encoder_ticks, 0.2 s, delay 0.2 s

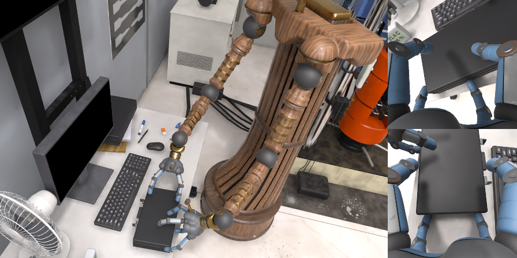R joints 2 26 -51 74 25 -48 118, 718 230 80, 42 54 -72, 39 -83 -40, 170, tips 0 -98 179, 98 0 179, 6 91 181, -92 -1 180. L joints 30 16 3 74 52 -70 33, 759 424 77, 68 -44 -58, -36 -90 27, 143, tips 0 65 179, 65 0 179, 4 -97 177, -66 -1 179. Torso joints 468. Camera 1068 1128 1407, -34 -66 -67, -92 37 10
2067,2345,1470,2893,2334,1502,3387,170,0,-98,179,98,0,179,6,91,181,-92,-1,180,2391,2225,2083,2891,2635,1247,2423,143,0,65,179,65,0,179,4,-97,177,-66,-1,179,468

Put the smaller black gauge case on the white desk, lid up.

2095,2318,1464,2913,2369,1537,3361,195,0,-110,179,110,0,179,2,108,182,-101,-22,181,2391,2228,2083,2883,2647,1232,2425,125,0,53,178,51,0,177,0,-84,181,-57,0,178,468
